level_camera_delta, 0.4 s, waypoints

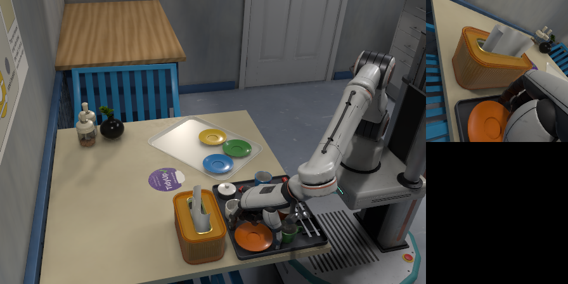R 142 882 810, -2 100 -1, -86 -1 51, 80, tips 20 -3 177, 21 136 178, 9 62 105, -14 57 93, -30 55 85. Base. Camera 1655, 2 57 82, 100 -3 0

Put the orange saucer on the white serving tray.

R501505501502500502481t501507500i500493500m500500500r500500499l500500499 B500500500
